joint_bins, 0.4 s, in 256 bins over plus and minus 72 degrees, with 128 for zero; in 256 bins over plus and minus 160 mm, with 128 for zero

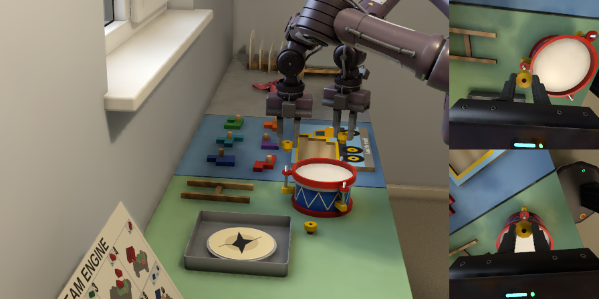R joints 122 40 -126 126 -64 12 -89, 386 -160 165, 0 0 -100, -99 17 0, 27. L joints 107 0 -113 77 -71 22 93, 500 -44 165, 0 0 -100, -96 -26 0, 27. Torso joints 685. Base. Camera 59 1449 745, 35 -86 -36, -92 -38 1

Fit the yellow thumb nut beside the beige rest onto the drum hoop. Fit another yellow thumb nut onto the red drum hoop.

124 127 127 126 130 124 128 0 125 129 127 128 130 125 128 0 128 128 128 128
